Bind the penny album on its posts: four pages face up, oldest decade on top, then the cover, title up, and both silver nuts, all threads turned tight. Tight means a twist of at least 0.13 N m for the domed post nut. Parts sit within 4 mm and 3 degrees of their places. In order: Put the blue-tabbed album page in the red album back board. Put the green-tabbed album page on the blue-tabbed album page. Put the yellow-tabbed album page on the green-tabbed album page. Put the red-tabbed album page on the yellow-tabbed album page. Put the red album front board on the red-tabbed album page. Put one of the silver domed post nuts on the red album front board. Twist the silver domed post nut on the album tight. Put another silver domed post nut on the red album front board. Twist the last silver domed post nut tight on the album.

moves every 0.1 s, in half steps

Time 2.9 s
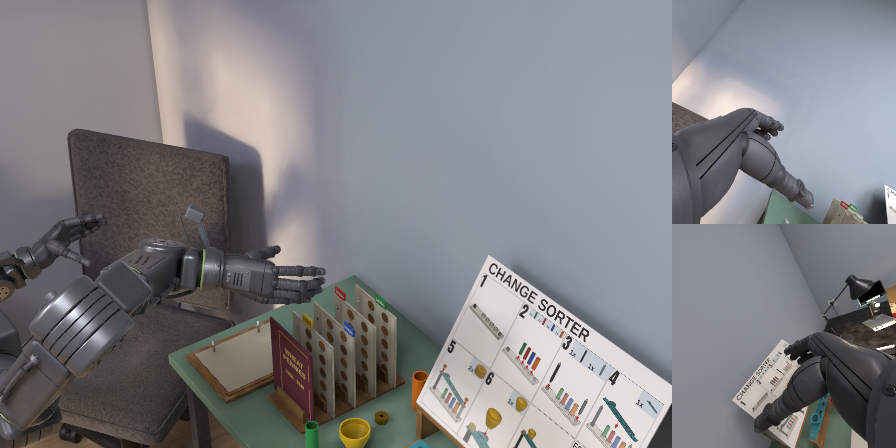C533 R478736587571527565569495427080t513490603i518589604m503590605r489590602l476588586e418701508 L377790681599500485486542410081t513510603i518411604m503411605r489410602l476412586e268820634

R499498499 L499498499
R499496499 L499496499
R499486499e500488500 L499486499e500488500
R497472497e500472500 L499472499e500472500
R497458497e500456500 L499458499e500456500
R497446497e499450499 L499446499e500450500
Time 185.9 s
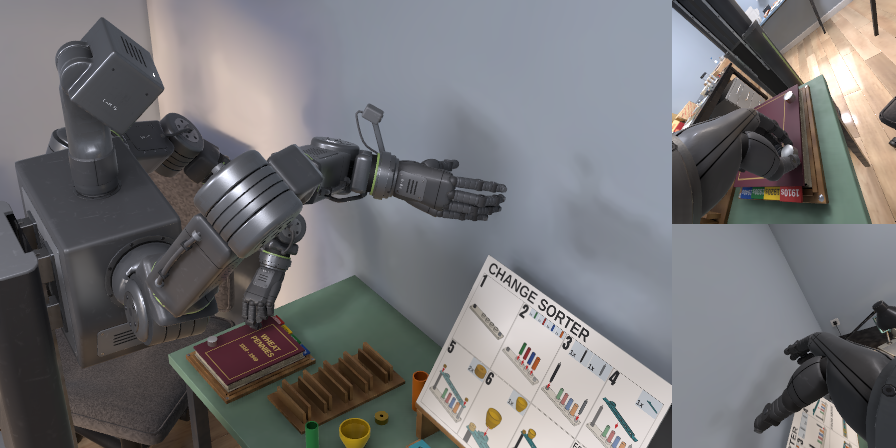C533 R542695579580527553556495417080t513490603i518589604m503590605r489590602l476588586e469660511 L451847692500600500551500586010t517471603i519446604m504450603r492465547l482465543e415751702

hold
hold
L499498499500500500500
Lt493477489
hold
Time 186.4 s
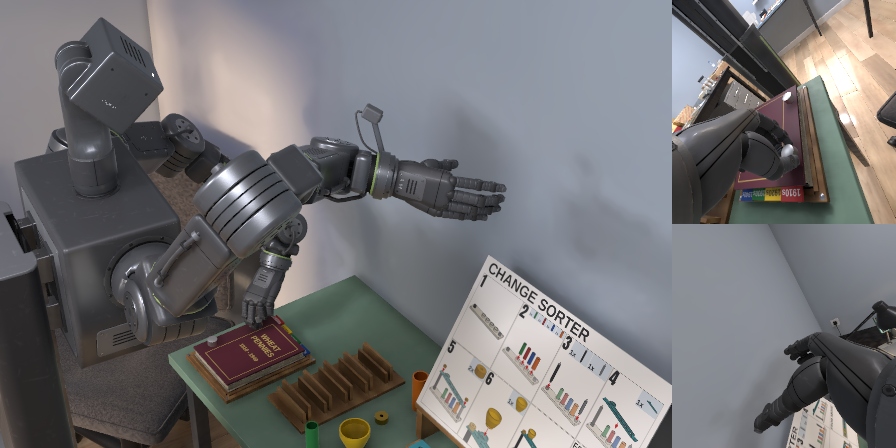C533 R541695579580527553556495417080t513490603i518589604m503590605r489590602l476588586e469660511 L451847692500600499552500586010t516471604i519446604m504449604r491464547l482465543e415751702

hold
L499498499500500500500
Lt493478489i499511496
hold
hold
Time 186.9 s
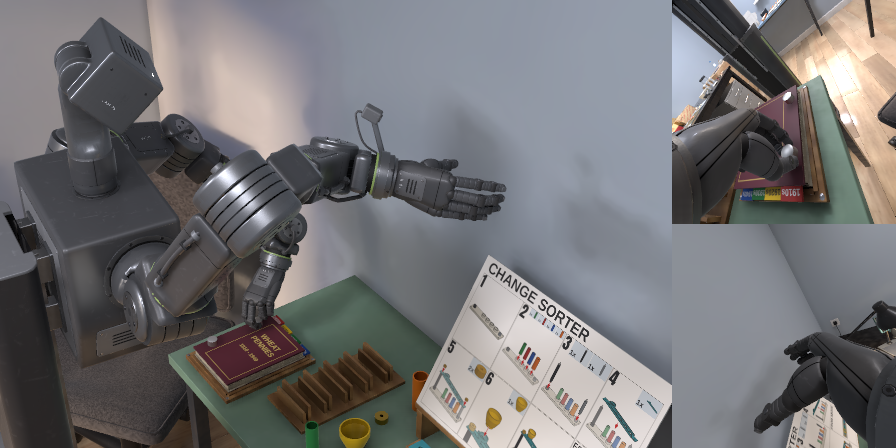C533 R541695579580527553556495417080t513490603i518589604m503590605r489590602l476588586e469660511 L451847692500600499551501586011t514471603i519446604m504449604r491464547l482465543e415751702

Lt495479490
L497498497503496500500t497490496i500505498m500504498
L494498497503490500500t501500500i500499500m499500500
L494494497503478500500t501501500m500499500
L496488499501466501500t501501500i499498500m500498500
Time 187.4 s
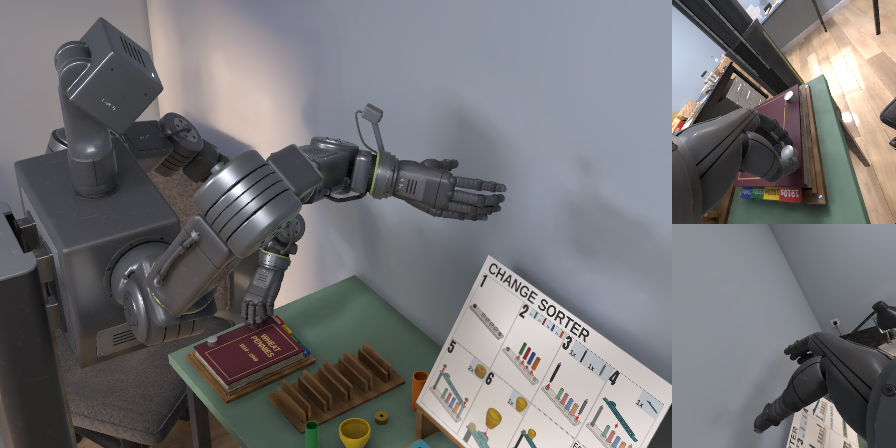C533 R542695579580527553556495417080t513490603i518589604m503590605r489590602l476588586e469660511 L451847692500600500546500589014t514474604i520446604m504448604r491464547l482465543e413751703

L497480497500458500500t500501499i500497500m500497500
L499472499500458500500t500499499i500499500m500499500
L497468497500466500500t500507500i500493501m500493501r500500501l500500501
L493464496500474500500t499506501i500496501m501495501r500502503l500501503
L489448491500472500500t499511501i500491501m501490501r500503504
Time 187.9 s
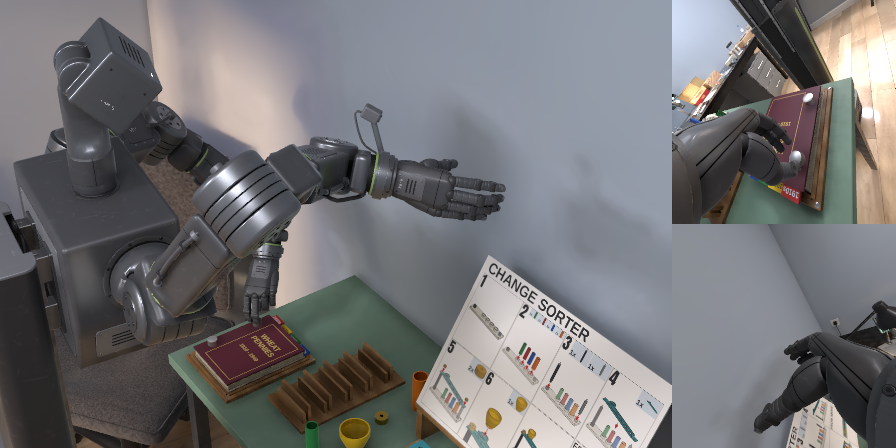C533 R541695579580527553556495417080t513490603i518589604m503590605r489590602l476588586e469660511 L450842692500600501520500598025t514479604i519440605m504442605r491464548l482465544e406746707

L484430487499466499500t499504500i500497500m501497500r500502506l500501504
L482414484499460499500t499508500i500493500m501493500
L480406483499458499500t500502500i500499500m501498500l500500502
L480404483499456501500t500507500i500494500m500493500r500500502l500500501
L483410483499460501500t500503500i500498500m500497500l501500501
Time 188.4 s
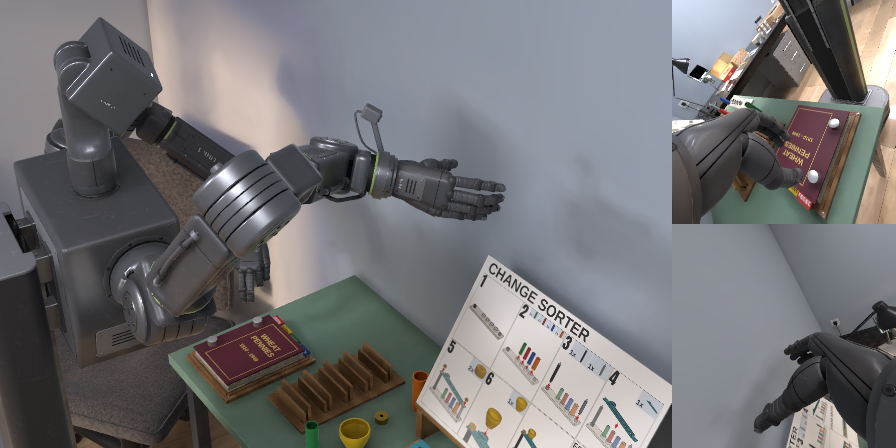C533 R541695579580527553556495417080t513490603i518589604m503590605r489590602l476588586e469660511 L447823689500600501490499600040t513486604i520434605m505435605r491467554l481466548e389735713

L486430486499468501500t500508500i500493500m500493500
L490452490500478500500m500494500l501500501
L494474494499488501500m500495500l500500501
hold
hold
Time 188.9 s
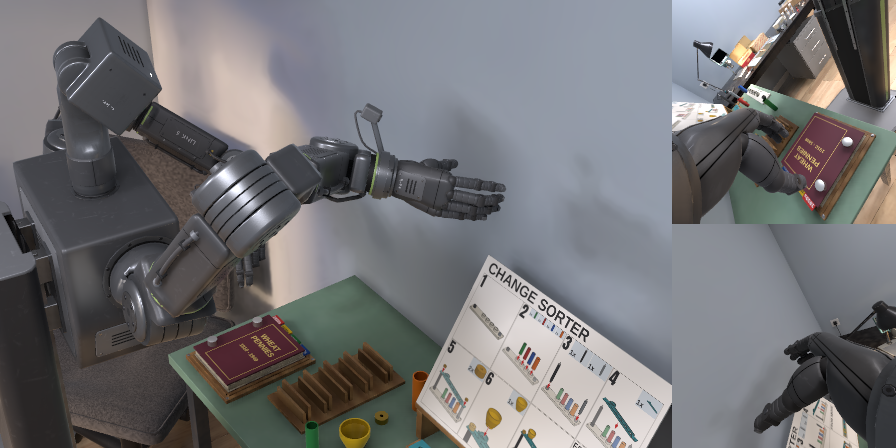C533 R541695579580527553556495417080t513490603i518589604m503590605r489590602l476588586e469660511 L445813687499600500474500597055t513494604i520427605m505427605r491467555l482467549e380730713

hold
hold
hold
hold
hold
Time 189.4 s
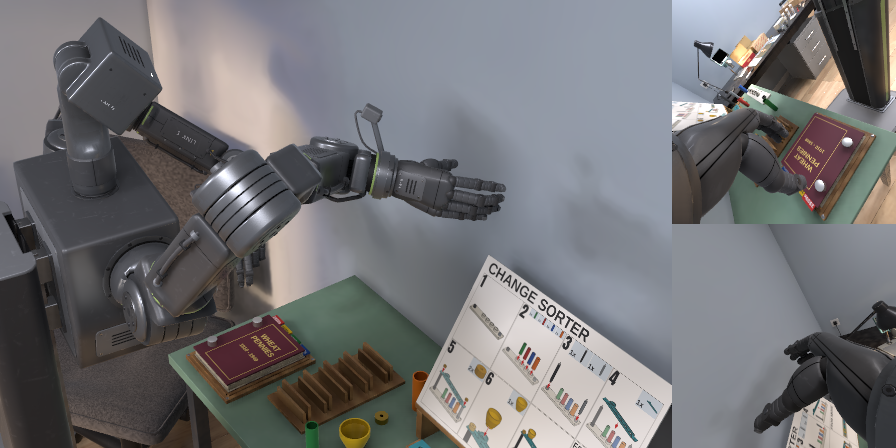C533 R541695579580527553556495417080t513490603i518589604m503590605r489590602l476588586e469660511 L445813687499600500474500597055t513494604i520427605m505427605r491467555l482467549e380730713

hold
hold
hold
hold
hold
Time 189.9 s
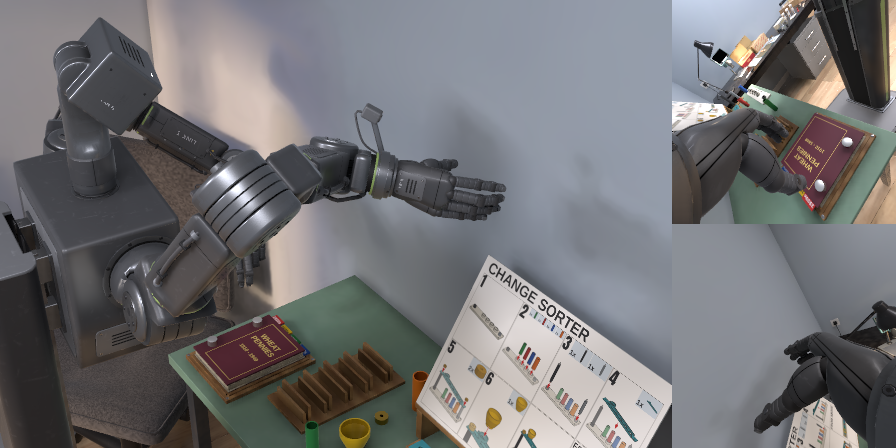C533 R541695579580527553556495417080t513490603i518589604m503590605r489590602l476588586e469660511 L445813687499600500474500597055t513494604i520427605m505427605r491467555l482467549e380730713

done
